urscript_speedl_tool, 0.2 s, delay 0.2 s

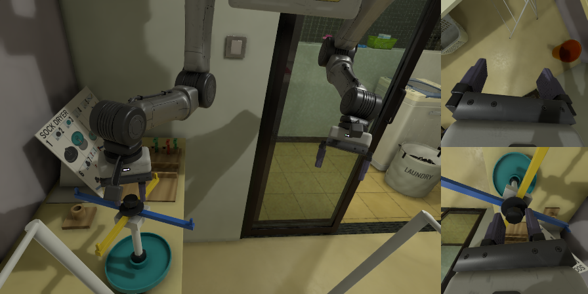R -167 390 408, 0 100 0, -95 0 -31, 39. L 339 371 524, -21 87 -45, -80 11 59, 94. Base. Camera 645, 4 53 85, 100 -8 0

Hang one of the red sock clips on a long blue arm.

speedl(in_tool([-0.205, -0.016, 0.004, 0.11, -0.10, 0.08]), a=5) # right
rq_move(181) # right
speedl(in_tool([0.000, 0.000, 0.000, 0.00, 0.00, 0.00]), a=5) # left
rq_move(0) # left
set_base([0.000, 0.000, 0.00])
